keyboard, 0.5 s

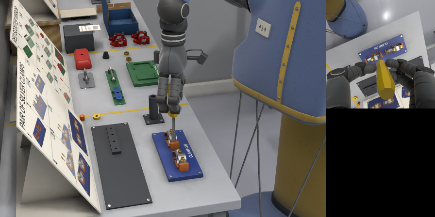R 15 678 1210, -1 100 -8, -24 -8 -97, 19, tips 0 -21 158, 15 20 160, -15 20 160. Base. Camera 813, -1 49 87, 100 2 0

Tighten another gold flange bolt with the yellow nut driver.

> a2 r2 s2 i1 q42 z10 thumb 0 -5 0 index 0 5 0 middle 0 4 0
